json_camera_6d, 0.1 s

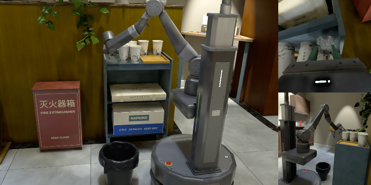R -189 -257 1903, 4 43 90, -100 -5 7, 44. Base. Camera 1229, 3 -94 -35
{"arm": {"position": [-0.189, -0.257, 1.903], "rotation": [-0.072, 0.901, -0.428, -0.997, -0.048, 0.066], "gripper": 0.044}, "base": [0.000, 0.000, 0.000]}

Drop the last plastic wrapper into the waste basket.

{"arm": {"position": [-0.189, -0.247, 1.917], "rotation": [-0.073, 0.901, -0.427, -0.997, -0.050, 0.064], "gripper": 0.044}, "base": [0.000, 0.000, 0.000]}
